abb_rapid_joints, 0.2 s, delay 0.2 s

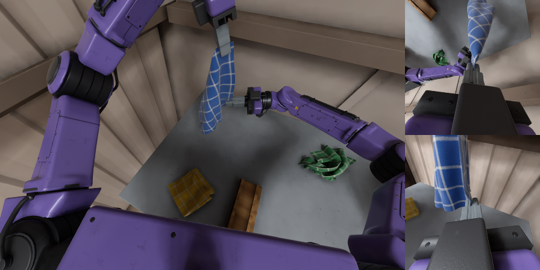R joints 88 42 79 82 13 -60 -100, 567 -28 192, -3 98 -17, 95 9 30, 2. L joints 108 15 117 68 -28 -137 -132, 522 15 413, 11 -29 -95, 91 42 -2, 2. Torso joints 746. Base. Head 9 56. Camera 121 11 600, 55 8 -83, 15 -99 0
T_ROB_R: MoveAbsJ [88.0,42.3,79.3,82.0,13.4,-59.8,-99.6], vmax, fine, tool0;
T_ROB_R: g_MoveTo 2.0;
T_ROB_L: MoveAbsJ [108.1,14.8,117.3,68.3,-28.2,-137.5,-131.6], vmax, fine, tool0;
T_ROB_L: g_MoveTo 2.1;
Set_torso [746.4];
Set_base [0.0,0.0,0.0];
Set_head [8.7,56.1];

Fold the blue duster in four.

T_ROB_R: MoveAbsJ [99.0,47.6,71.4,88.2,5.4,-56.6,-87.7], vmax, fine, tool0;
T_ROB_R: g_MoveTo 3.0;
T_ROB_L: MoveAbsJ [105.9,16.2,118.3,69.6,-33.0,-132.8,-130.1], vmax, fine, tool0;
T_ROB_L: g_MoveTo 3.0;
Set_head [8.7,55.9];
